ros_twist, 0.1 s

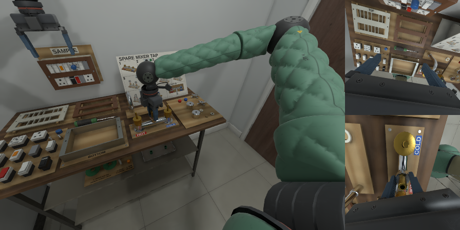R 614 -134 912, 0 0 -100, -96 -29 0, 34. L 827 186 1176, 0 0 -100, 0 -100 0, 110. Base. Head -23 38. Camera 142 -34 1295, 72 -31 -62, -39 -92 0

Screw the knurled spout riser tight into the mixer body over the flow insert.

right_twist: {linear: {x: 0.000, y: 0.000, z: 0.000}, angular: {x: -0.01, y: 0.00, z: -0.38}}
right_gripper: {position: 0.023}
left_twist: {linear: {x: 0.000, y: 0.000, z: 0.000}, angular: {x: 0.00, y: 0.00, z: 0.00}}
left_gripper: {position: 0.110}
cmd_vel: {linear: {x: 0.000, y: 0.000}, angular: {z: 0.00}}
head: {pan: 0.00, tilt: 0.00}
